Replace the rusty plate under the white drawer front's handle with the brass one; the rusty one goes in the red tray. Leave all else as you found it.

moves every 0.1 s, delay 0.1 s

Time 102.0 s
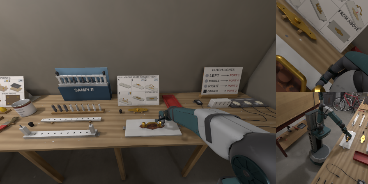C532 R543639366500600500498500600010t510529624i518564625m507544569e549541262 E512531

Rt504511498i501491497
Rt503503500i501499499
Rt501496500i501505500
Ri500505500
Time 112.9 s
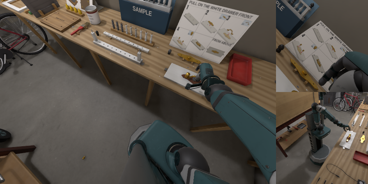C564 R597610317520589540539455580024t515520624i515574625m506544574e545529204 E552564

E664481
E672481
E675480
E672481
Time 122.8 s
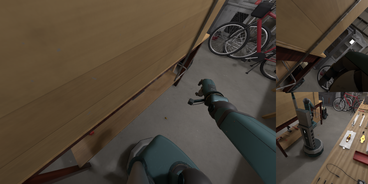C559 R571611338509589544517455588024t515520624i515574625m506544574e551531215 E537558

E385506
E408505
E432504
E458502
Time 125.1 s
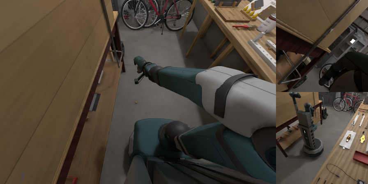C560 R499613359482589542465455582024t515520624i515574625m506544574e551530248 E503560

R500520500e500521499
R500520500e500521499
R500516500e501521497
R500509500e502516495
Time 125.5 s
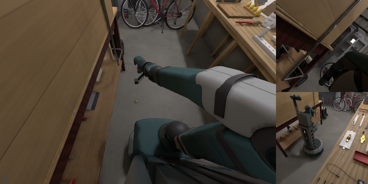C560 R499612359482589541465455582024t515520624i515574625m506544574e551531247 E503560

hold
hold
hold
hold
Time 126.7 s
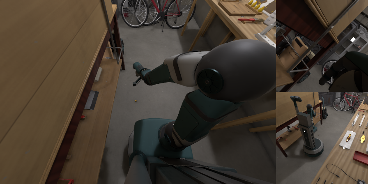C560 R495638373483589542466455582026t515519624i515575625m506544574e535534285 E503560

R495549521
R495550520500501500500
R496551519499500499500
R496551517498500499500
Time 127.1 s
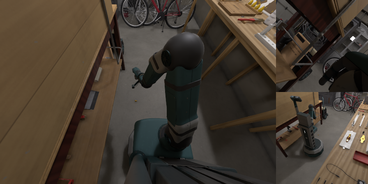C560 R493660382483589542467455583026t515519624i515575625m506544574e527547308 E503560

R497552514497501499500
R497553512496501499500
R498553509496500498500
R499553507495500498500
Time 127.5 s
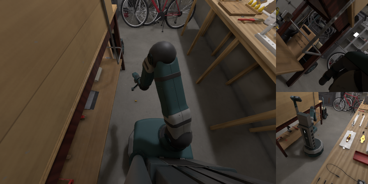C560 R491683388485591538467460585026t515519624i515575625m506544574e521564324 E503560

R499553505494500498500
R500554503493500497500
R500553501493500497500
R500553501493500497500
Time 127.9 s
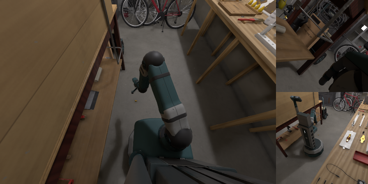C560 R491707389489595529465469589026t515519624i515575625m506544574e517582333 E503560

R500553501493500497500
R500551501493500498500
R500541500495500498500
R500528500496500499500
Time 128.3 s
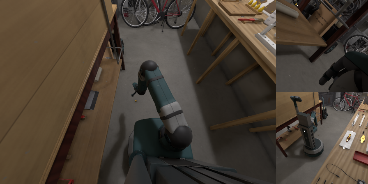C560 R491732389493598518464481591026t515519624i515575625m506544574e515599338 E503560

R500514500
hold
hold
hold
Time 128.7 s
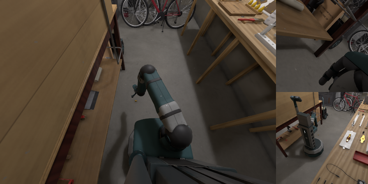C560 R491735389494598516464483592026t515519624i515575625m506544574e515602338 E503560

R501500500
R501503500
R500507500e500507500
R500512500e500512500
R500517500e500517500
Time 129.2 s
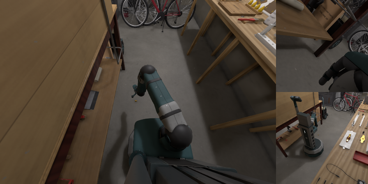C560 R491736389494598516464482592026t515519624i515575625m506544574e515604338 E503560

R500521500e500521500
R500526500e500526500
R500525500e500525500
R500523500e500523500
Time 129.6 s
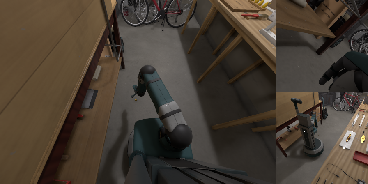C560 R491737389494598516464483592026t515519624i515575625m506544574e515604338 E503560

R500521500e500521500
R500521500e500521500
R500521500e500521500
R500520500e500520500
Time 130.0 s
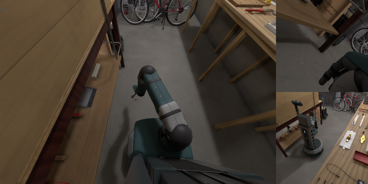C560 R491737389494598516464482592026t515519624i515575625m506544574e515605338 E503560

R500518500e500518500
R501518500e500518500
R501519500e500518500
R500517500e500517500
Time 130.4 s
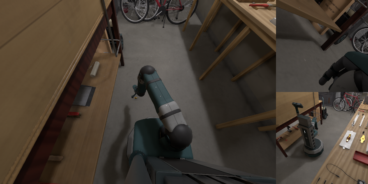C560 R491737389494598516464483592026t515519624i515575625m506544574e515604339 E503560

R500516500e500516500
R500515500e501516500
R500517500e500517500
R500518500e500517500
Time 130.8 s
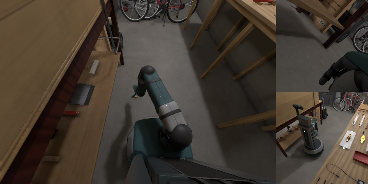C560 R491737389494598516464482592026t515519624i515575625m506544574e515604339 E503560

R500517500e500517500
R500517500e500517500
R500515500e501516500
R500517500e500517500
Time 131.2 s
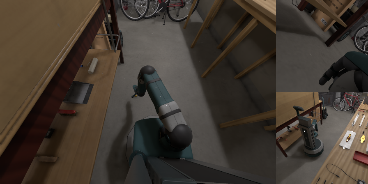C560 R491737389494598516464483592026t515519624i515575625m506544574e515605338 E503560

R500517500e500517500
R500517500e500516500
R500515501e500515500
R500513500e500512499
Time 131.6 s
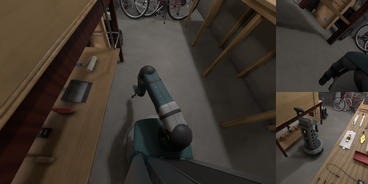C560 R491737389494598516464483592026t515519624i515575625m506544574e515605339 E503560

R500508500e501508499
hold
hold
hold
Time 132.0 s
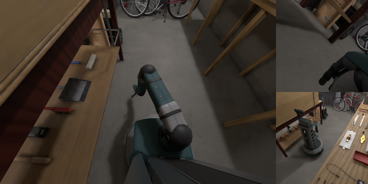C560 R491735389494598516464482592026t515519624i515575625m506544574e515602338 E503560

hold
hold
R500510502497500499500
R500520504494500497500
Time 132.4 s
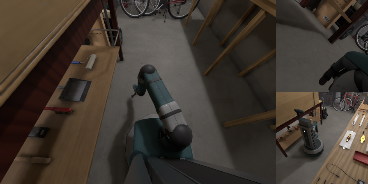C560 R491737390494599515464484592026t515519624i515575625m506544574e515603338 E503560

R500529506492500497500
R500532507492500497500
R500529506492500497500
R500521505494500498500
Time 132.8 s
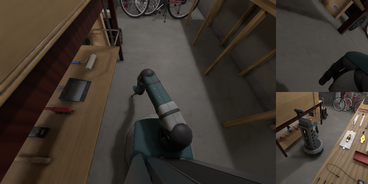C560 R491750392499600503464497593026t515519624i515575625m506544574e515614339 E503560

R500511502497500499500
hold
R500500500
hold
R500501500
R500508500t500504500i500496500m500500499
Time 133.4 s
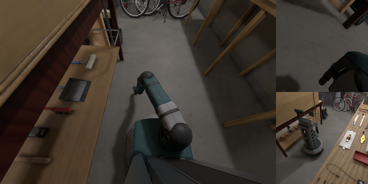C560 R491752392500600500464500593026t515519624i515575625m506544574e515617339 E503560

R500515501t499500500i500500501m499500500
R500518501t500504500i500496500m500500499
R500516500t500498500i500501500m500500501
R500513500t500499500
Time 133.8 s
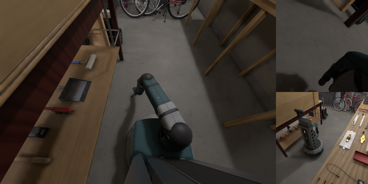C560 R491759392500600500464500593022t515521624i515573626m506543574e516624339 E503560

R500511500
hold
R500502500
hold
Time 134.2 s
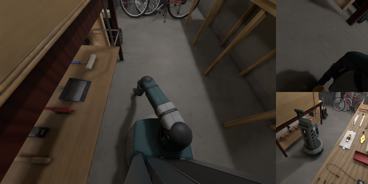C560 R491762392500600500464500593024t515520624i515574625m506543575e516627338 E503560

hold
Rt500504500i500495500
hold
Rt500504500i500495500
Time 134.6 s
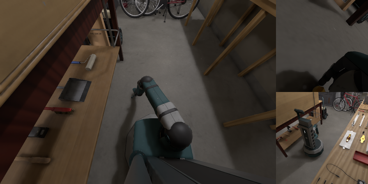C560 R491762392500600500464500593020t515522624i515571626m506543575e516627338 E503560

Rt500504500i500495500
Ri500495500
Rt500503500i500494500
Rt500503500i500494500
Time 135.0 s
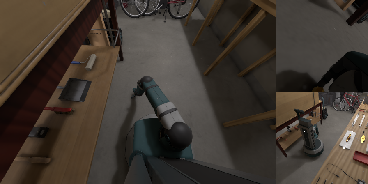C560 R491762393500600500464500593014t515526624i515566626m506543575e516627338 E503560

Rt500504500i500499500
Rt500502500i500496499m500500499
Rt500506499i501493498m500500497
Rt500507498i501491497
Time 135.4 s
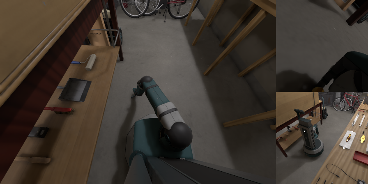C560 R491762392500600500464500593013t515526625i515564626m506544574e516627338 E503560

Rt500509498i501490498m500500497
Rt501509498i501491498m500500497
Ri501492498m500500497
Rm500500497
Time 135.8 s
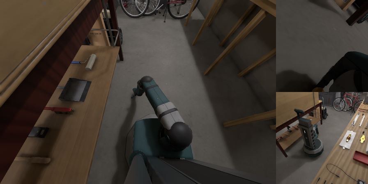C560 R491762392500600500464500593012t515526624i515563625m506544570e516627338 E503560

hold
Rm500500497
hold
hold
Rm500500497
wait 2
